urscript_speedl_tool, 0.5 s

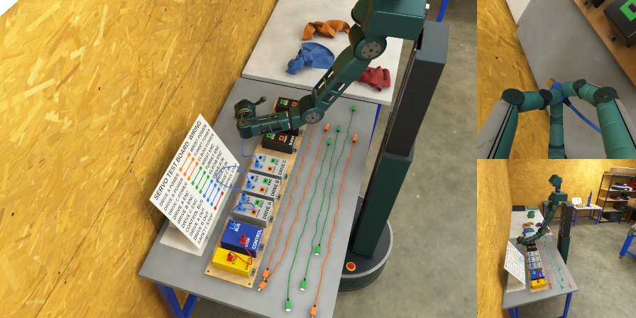R -40 1419 1398, -2 72 69, 1 69 -72, 6, tips 0 -1 144, 14 8 151, -14 8 150. Base. Camera 1556, -4 78 62, 100 5 0

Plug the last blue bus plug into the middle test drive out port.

speedl(in_tool([-0.008, 0.020, -0.064, -0.44, -0.11, 0.44]), a=5)
rq_move(243)
set_thumb([0.000, 0.000, 0.000])
set_index([0.000, 0.000, -0.002])
set_middle([0.000, 0.000, -0.002])
set_base([0.000, 0.000, 0.000])
